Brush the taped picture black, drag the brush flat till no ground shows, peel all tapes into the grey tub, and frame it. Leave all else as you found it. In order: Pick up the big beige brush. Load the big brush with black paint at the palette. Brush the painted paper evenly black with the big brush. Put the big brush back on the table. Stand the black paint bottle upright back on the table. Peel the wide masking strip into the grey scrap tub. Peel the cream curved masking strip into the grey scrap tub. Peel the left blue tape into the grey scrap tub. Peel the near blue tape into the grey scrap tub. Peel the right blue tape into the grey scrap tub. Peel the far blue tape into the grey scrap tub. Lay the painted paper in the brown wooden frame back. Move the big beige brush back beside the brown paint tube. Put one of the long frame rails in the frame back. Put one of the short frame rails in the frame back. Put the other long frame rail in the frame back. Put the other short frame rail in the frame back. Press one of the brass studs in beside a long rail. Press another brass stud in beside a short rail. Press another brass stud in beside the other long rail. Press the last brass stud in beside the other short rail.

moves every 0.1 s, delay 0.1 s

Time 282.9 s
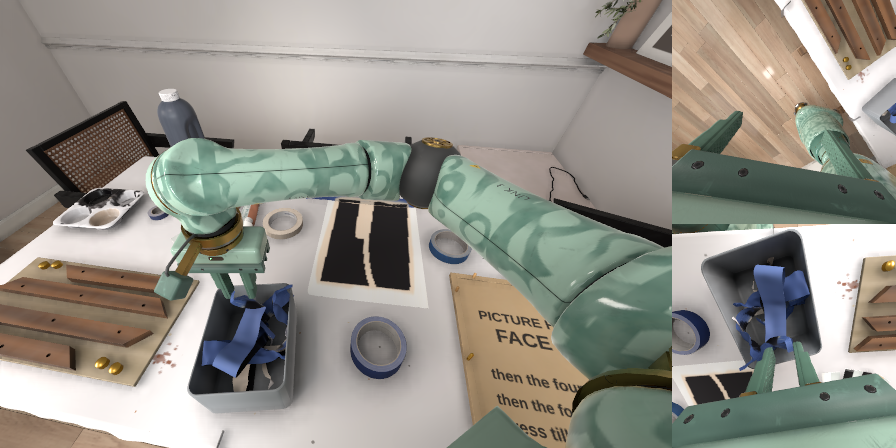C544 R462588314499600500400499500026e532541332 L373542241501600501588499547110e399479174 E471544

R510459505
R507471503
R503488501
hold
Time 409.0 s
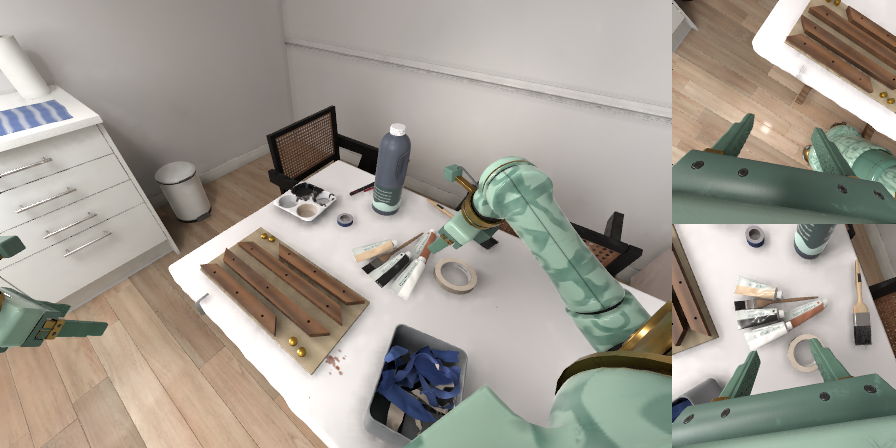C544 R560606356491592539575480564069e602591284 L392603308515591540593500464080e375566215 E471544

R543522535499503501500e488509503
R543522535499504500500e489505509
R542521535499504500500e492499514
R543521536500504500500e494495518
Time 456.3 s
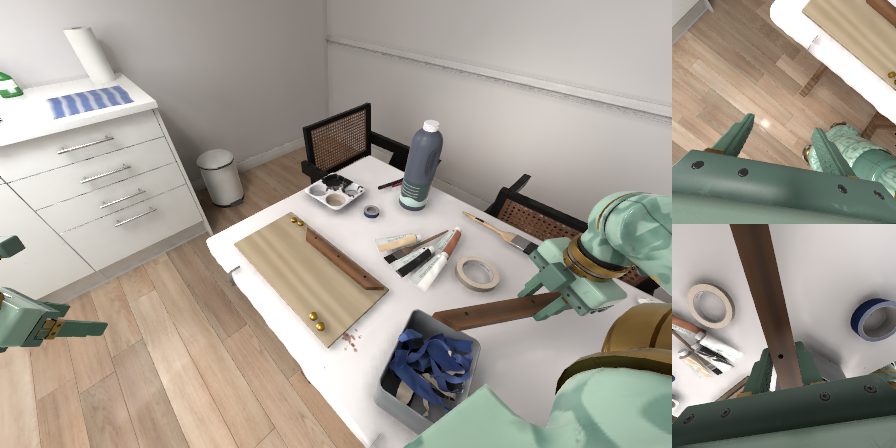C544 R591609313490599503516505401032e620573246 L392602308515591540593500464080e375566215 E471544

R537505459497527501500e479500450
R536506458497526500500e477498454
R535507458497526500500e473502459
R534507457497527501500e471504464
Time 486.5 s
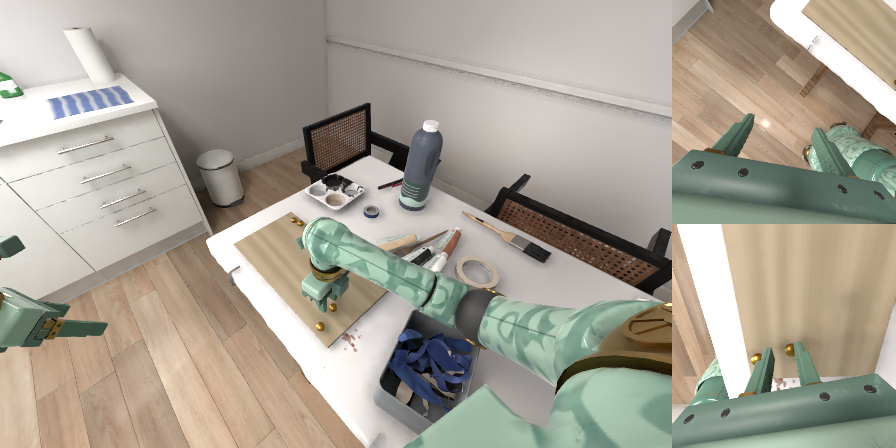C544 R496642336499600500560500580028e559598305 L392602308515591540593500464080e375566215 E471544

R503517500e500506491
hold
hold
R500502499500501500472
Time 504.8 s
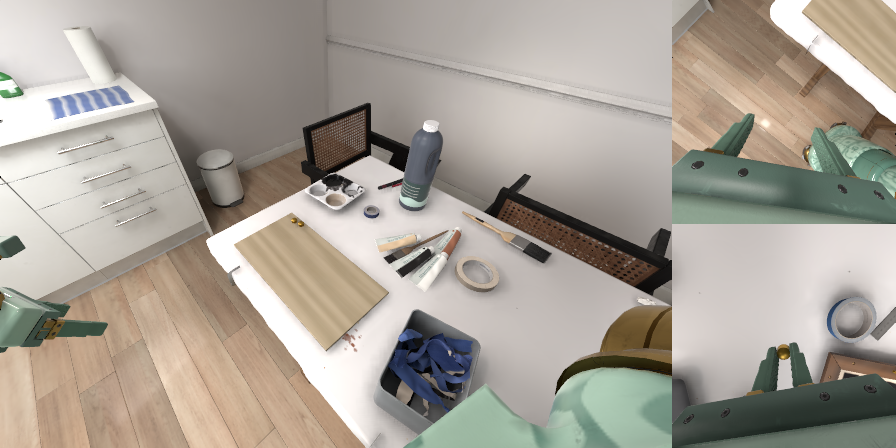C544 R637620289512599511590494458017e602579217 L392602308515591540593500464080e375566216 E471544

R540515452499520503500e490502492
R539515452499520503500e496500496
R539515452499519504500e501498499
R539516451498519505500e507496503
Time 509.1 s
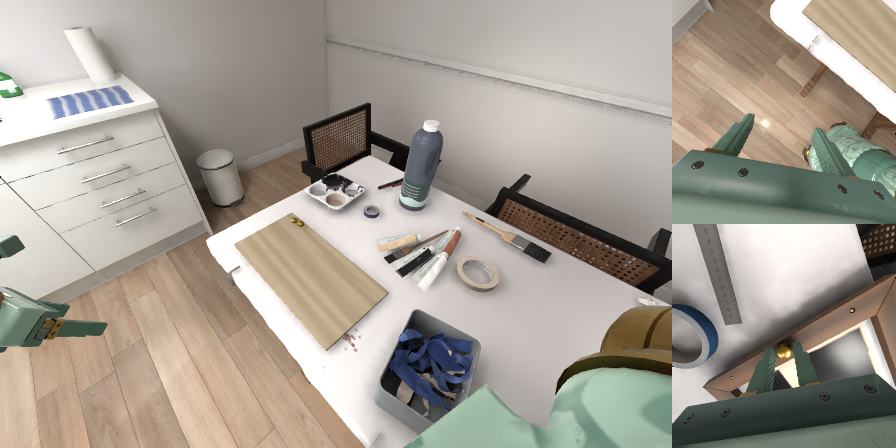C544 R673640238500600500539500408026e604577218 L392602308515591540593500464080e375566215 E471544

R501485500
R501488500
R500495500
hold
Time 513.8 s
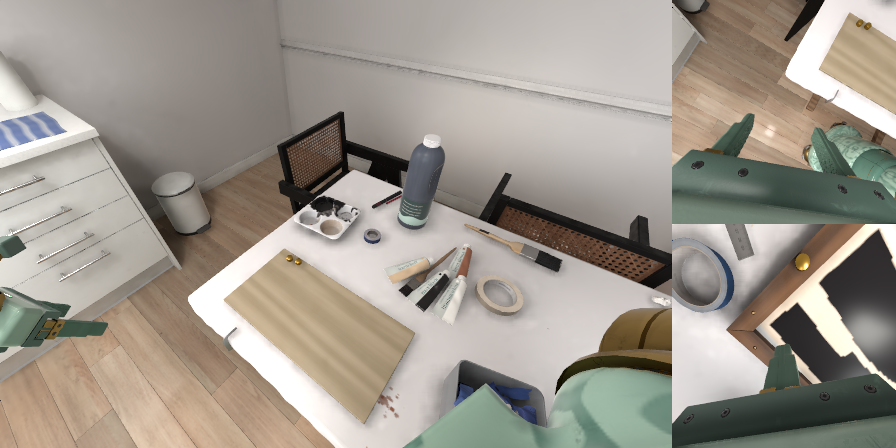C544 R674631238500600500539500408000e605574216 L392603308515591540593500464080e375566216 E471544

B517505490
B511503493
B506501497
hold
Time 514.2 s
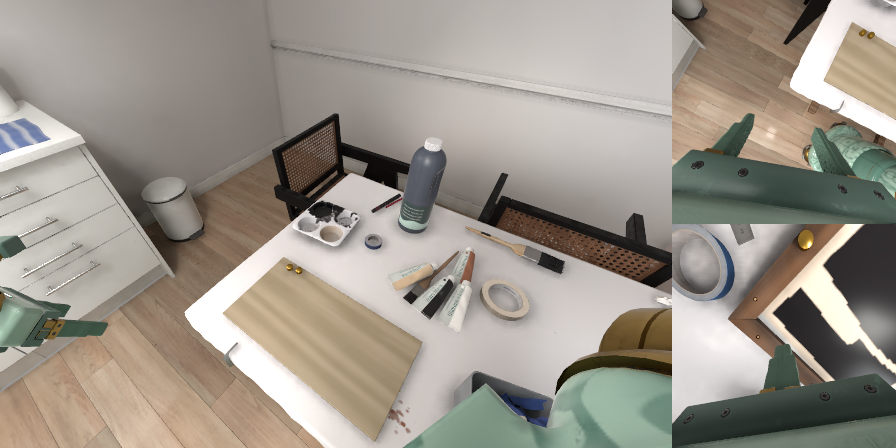C544 R674631238500600500539500408000e605574215 L393603308515591539593500464080e376566216 E471544

hold
hold
hold
hold
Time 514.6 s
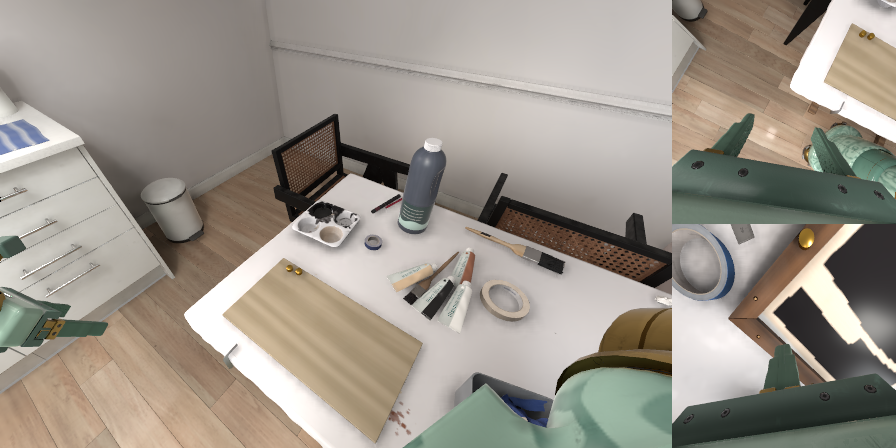C544 R673631238500600500539500408000e605574216 L392603308515591540593500464080e375566216 E471544

R480500517499493501510
R460501534498486501514
R451501540498484501500e482510490
R451500540499484502507e487508494
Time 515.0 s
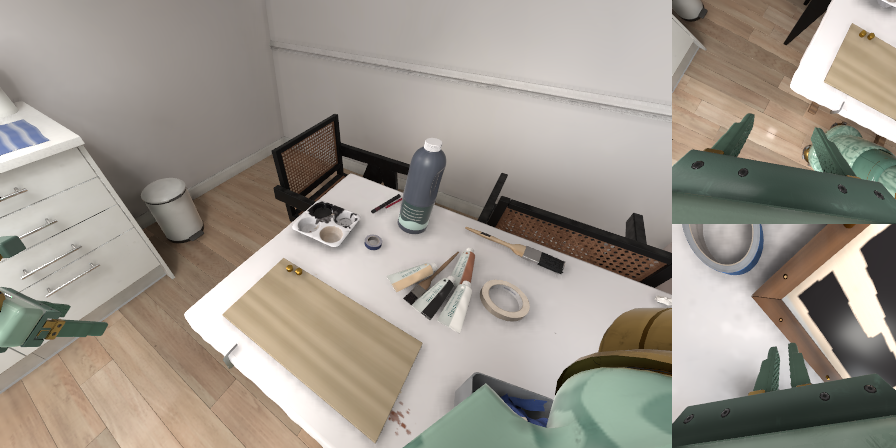C544 R662631248500600498551498414014e601575213 L392603308515591540593500464080e375566216 E471544

R451500538499483502500e491505496
R450500538499483502507e494504498
R450499538500483503500e499503502
R450499538500483503500e503503505
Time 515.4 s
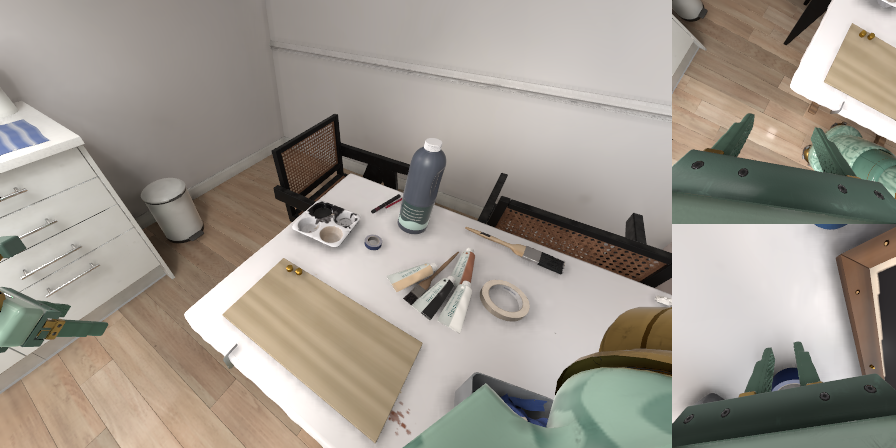C544 R641631265499600496571498430028e596578211 L392603308515591540593500464080e375566216 E471544

R449499538500483503500e506503508
R449498537500483502500e509503512
R448498536500482502500e512504517
R448498535500482502500e515505522
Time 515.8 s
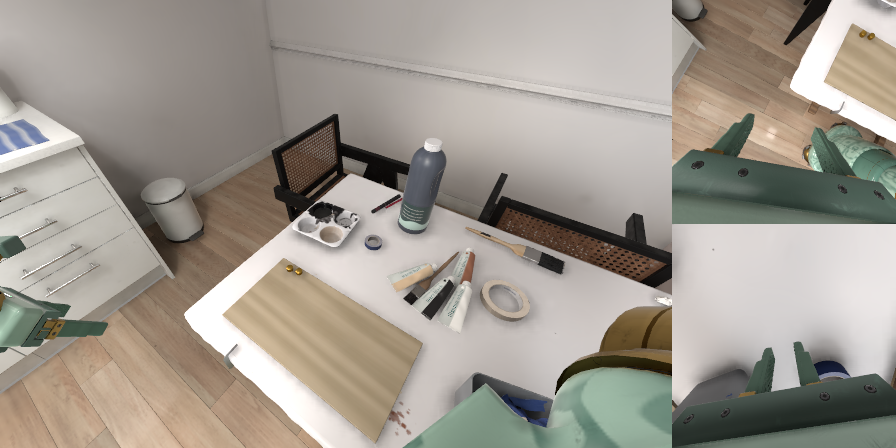C544 R619631282498600495587500450028e598580214 L392603308515591540593500464080e375566216 E471544

R448497535500483502500e518505528
R448497535501483503500e519506534
R448498534501482502500e519506541
R446497533501482502500e518506549
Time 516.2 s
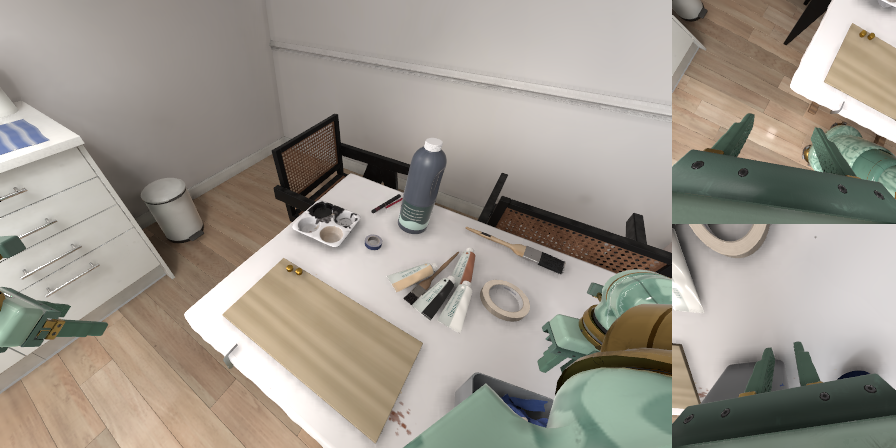C544 R596630297496600495597502475028e606582226 L392602308515591540593500464080e375566216 E471544

R447497533501483502500e515506555
R446497533501483502500e510507562
R446497532501483502500e503506566
R446497531501483502500e496505567
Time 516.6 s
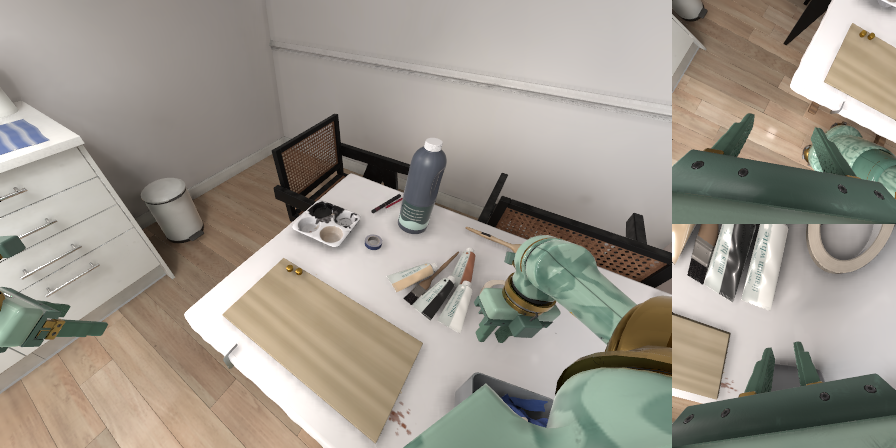C544 R572629312496600495600504501028e613584251 L392602308515591539593500464080e375566215 E471544

R446498531502482501500e487505567
R446498531502482501500e477508563
R445498531501483502500e466512556
R444498531502483502500e458514549
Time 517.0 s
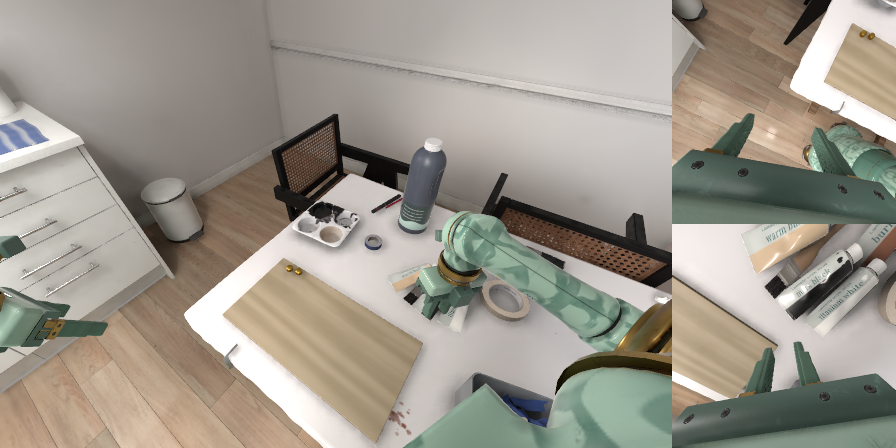C544 R549629326497600496596504527028e608587280 L392603308515591539593500464080e375566216 E471544

R444499530502483501500e451515542
R445500529502484501500e447514536
R444500528502483501500e446509532
R443501528502483501500e446503530
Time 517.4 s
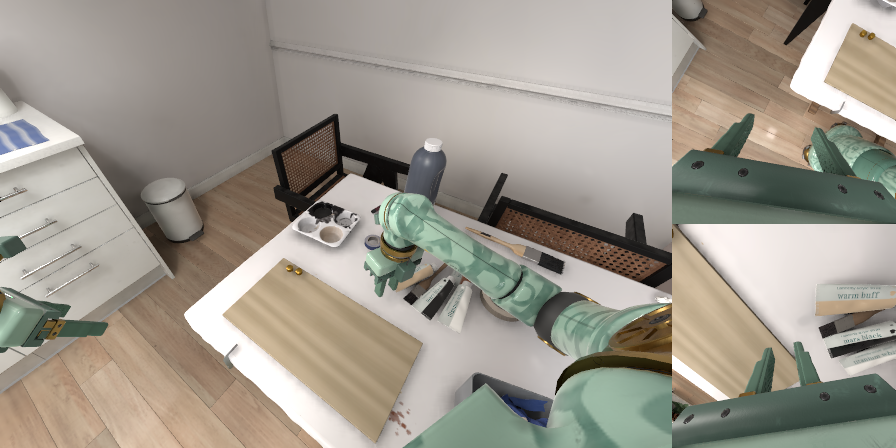C544 R525629339497600496586504551028e587593300 L392603308515591539593500464080e375566216 E471544

R444501528502484501500e443501524
R443502528502484501500e438501517
R443503527503484500500e437497513
R443504526503484500500e437491511
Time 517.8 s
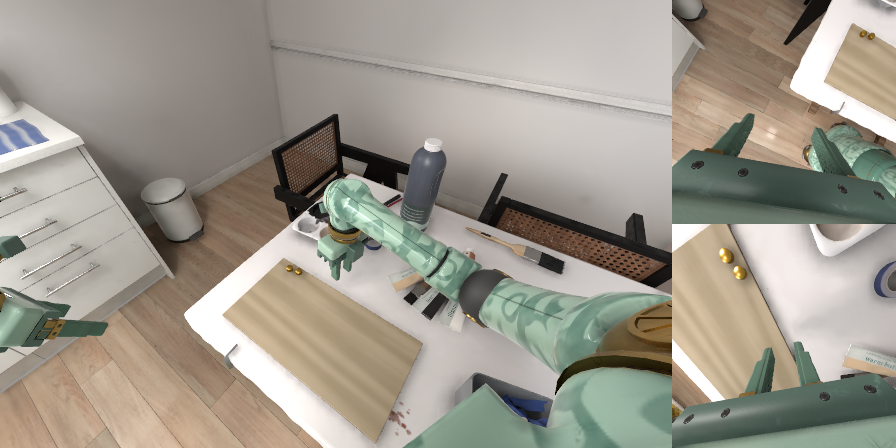C544 R500631351498600497571504570028e562593311 L392603308515591539593500464080e375566216 E471544

R443504526502484500500
R445505526502485500500
R452505522502487500500
R459505517502489500500
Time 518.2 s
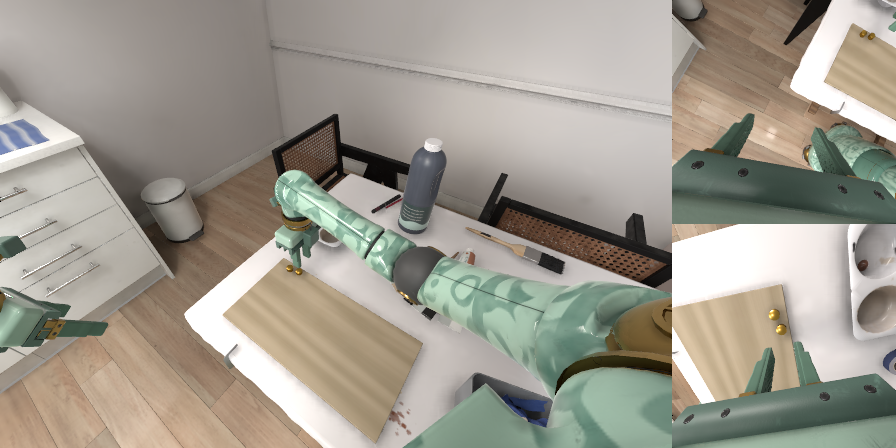C544 R476633363500600498553502585028e534585317 L392603308515591539593500464080e376566215 E471544

R464504515502490500500
R478502510502494500500
R493500504
hold
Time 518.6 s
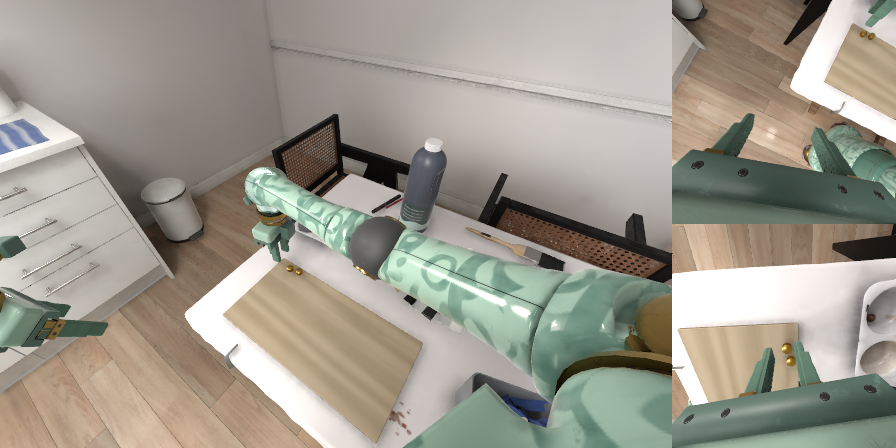C544 R464635368501600499543500590028e516570319 L392603308515591540593500464080e376566216 E471544

hold
R515508493501499501497
R529517487
R530521488
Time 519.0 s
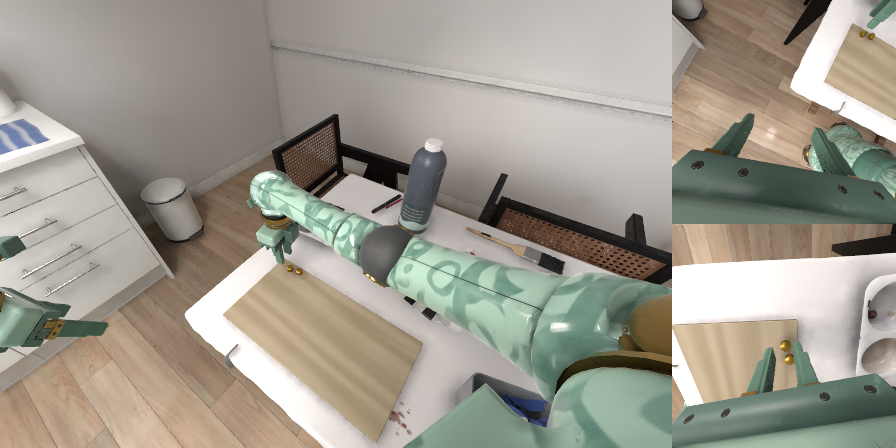C544 R469637366500600500542500591025e520575318 L392603308515591540593500464080e376566216 E471544

R521520492
R510520495
R503518498
R501510500
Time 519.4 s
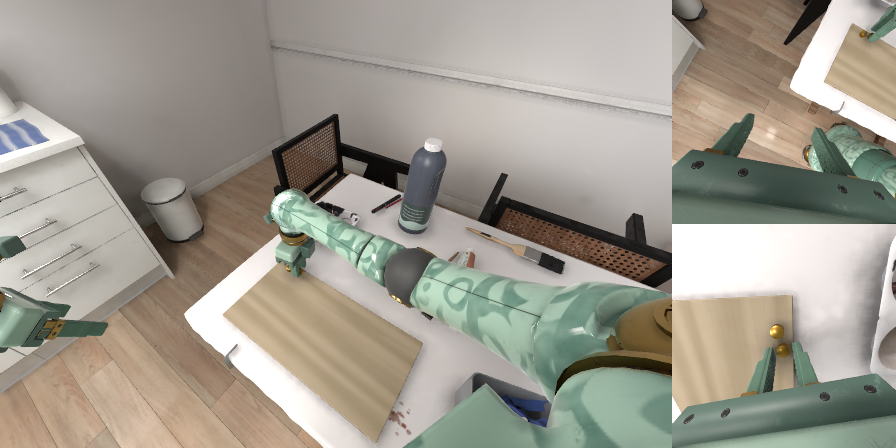C544 R476647363499600500542500591025e530585315 L392603308515591540593500464080e376566215 E471544

hold
hold
R501501500500501500475
R501500500
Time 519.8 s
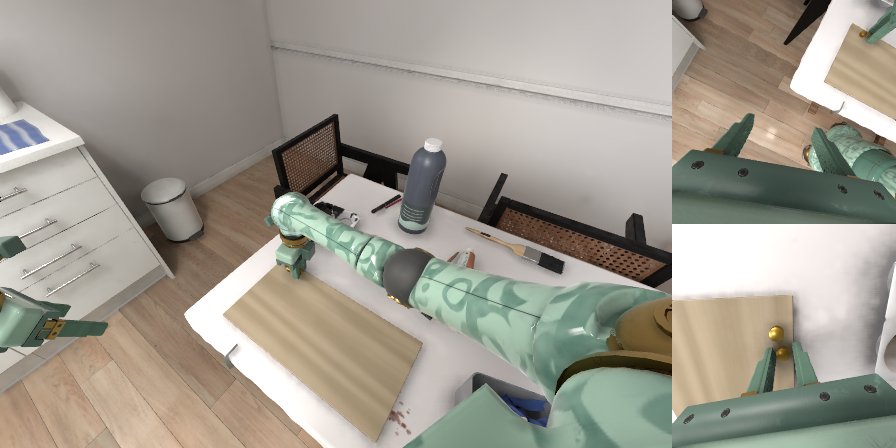C544 R475647363499600500542500591025e529585315 L392603308515591540593500464080e375566216 E471544

R500500499500500500500
hold
hold
R501485500
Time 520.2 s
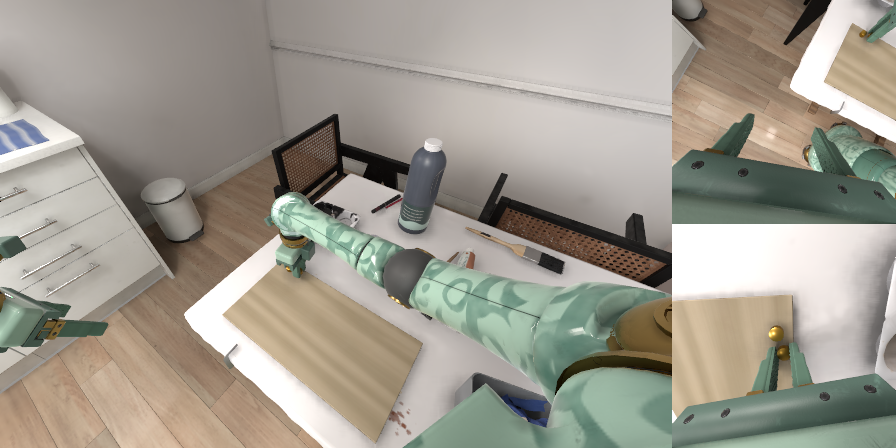C544 R475647363500600501543500590017e530585315 L392603308515591540593500464080e375566216 E471544

R501471500
R501465499
R504467497
R524479489499504501500
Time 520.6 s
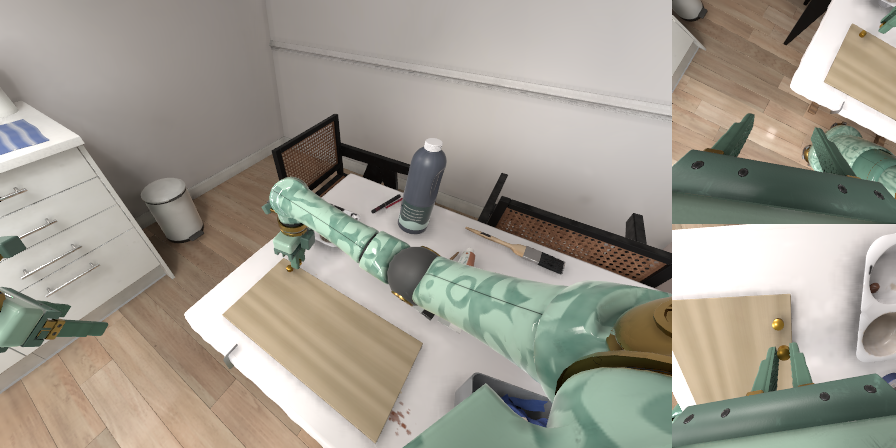C544 R476635363499600501543500590017e531585316 L392603308515591540593500464080e375566216 E471544

R546491480498508502500
R556496475498510502500
R557497475497510501500
R556497474497510501500e558511484
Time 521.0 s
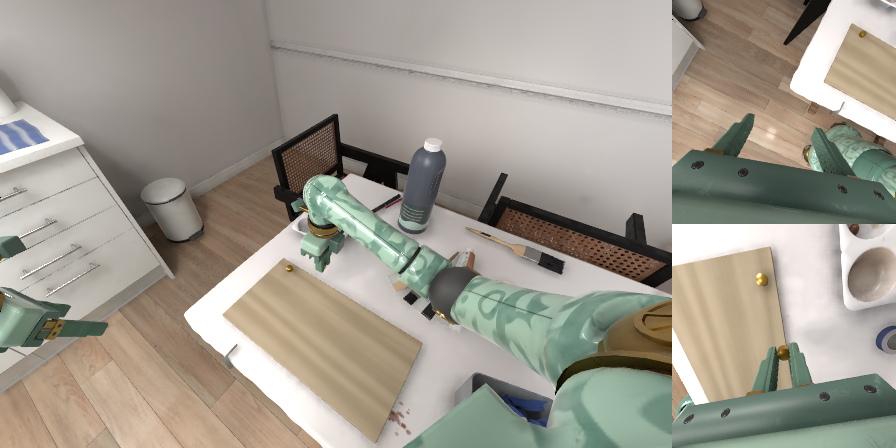C544 R495631354496600500553502585017e549593312 L392603308515591540593500464080e375566215 E471544

R557497474497511501500e560505481
R557497474497511501500e561498480
R557496474497511501500e560493477
R556496473497511501500e558489473
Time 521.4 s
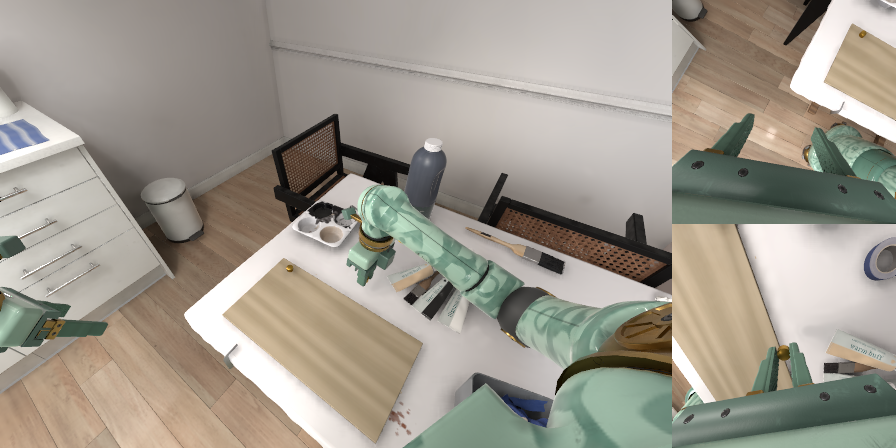C544 R520629343493600498566506575017e576595304 L392603308515591540593500464080e375566215 E471544

R556496473498511501500e556486468
R556496472498511501500e552484462
R556496472498511500500e546483456
R555497472498511500500e538484450
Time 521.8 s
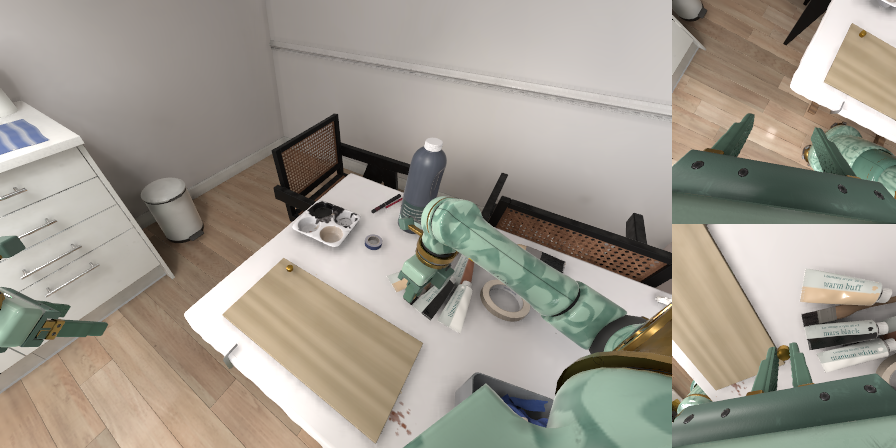C544 R544627331490599497578509562017e600590289 L392602308515591540593500464080e375566215 E471544

R555497471498512500500e529488444
R555497469498512499500e519491440
R554498468498512499500e510492438
R554499468499512499500e502493438
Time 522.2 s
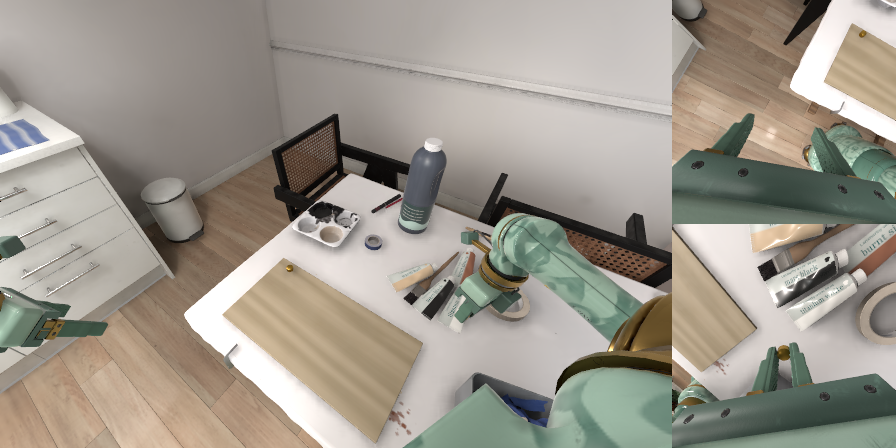C544 R568625318489599497587511548017e613585264 L392603308515591540593500464080e375566215 E471544

R554499466499512498500e496493439
R553499465499512498500e490493443
R552500464499512499500e485493448
R551501462499512499500e482493453
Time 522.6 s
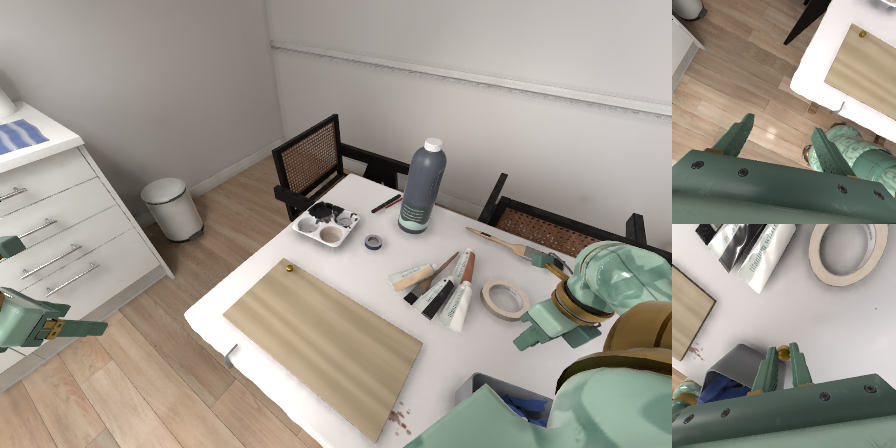C544 R591625303489599498594511531017e611582237 L392603308515591540593500464080e375566216 E471544

R550502460499512498500e479494459
R548503459499511498500e477496464
R547504458499511498500e477497469
R546505456499512498500e478499476
